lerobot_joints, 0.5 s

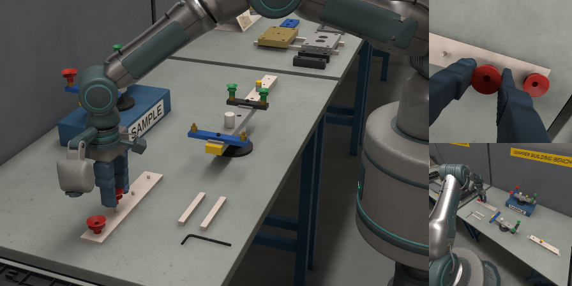R joints -31 61 63 0 55 32, 638 370 53, 0 1 -100, 1 100 1, 34. Torso joints 244. Base. Camera 52 1275 744, 32 -82 -47, -94 -35 -1
{"j1.pos": -31.2, "j2.pos": 61.1, "j3.pos": 63.1, "j4.pos": 0.3, "j5.pos": 55.4, "j6.pos": 31.7, "grip.pos": 38, "t1.pos": 243.9, "forward.pos": 0.0, "left.pos": 0.0, "turn_left.pos": 0.0}

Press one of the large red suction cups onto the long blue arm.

{"j1.pos": -30.4, "j2.pos": 57.5, "j3.pos": 66.8, "j4.pos": -0.1, "j5.pos": 55.6, "j6.pos": 31.1, "grip.pos": 25, "t1.pos": 243.9, "forward.pos": 0.0, "left.pos": 0.0, "turn_left.pos": 0.0}
